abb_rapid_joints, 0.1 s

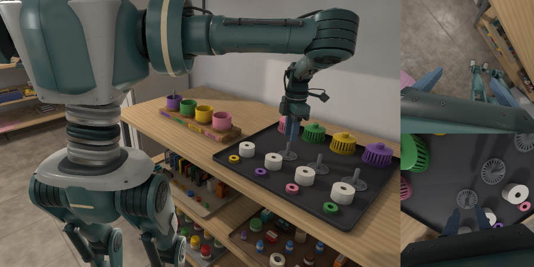R joints 80 105 -107 108 -96 64 -104, 255 -538 89, 0 0 -100, -96 -29 0, 34. L joints -21 116 22 137 -74 72 -126, 302 284 257, 0 0 -100, 0 -100 0, 110. Torso joints 471. Base. Camera -576 -379 502, 88 16 -45, 16 -99 -2
T_ROB_R: MoveAbsJ [80.3,105.4,-107.2,107.6,-95.8,64.0,-103.6], vmax, fine, tool0;
T_ROB_R: g_MoveTo 34.2;
T_ROB_L: MoveAbsJ [-20.8,115.6,22.0,137.0,-73.8,72.3,-126.2], vmax, fine, tool0;
T_ROB_L: g_MoveTo 110.0;
Set_torso [471.0];
Set_base [0.0,0.0,0.0];

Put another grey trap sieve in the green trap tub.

T_ROB_R: MoveAbsJ [79.0,103.6,-109.2,106.1,-96.2,60.8,-103.0], vmax, fine, tool0;
T_ROB_L: MoveAbsJ [-20.9,115.7,22.1,136.9,-73.7,72.2,-126.1], vmax, fine, tool0;
Set_base [-0.1,0.0,0.0];
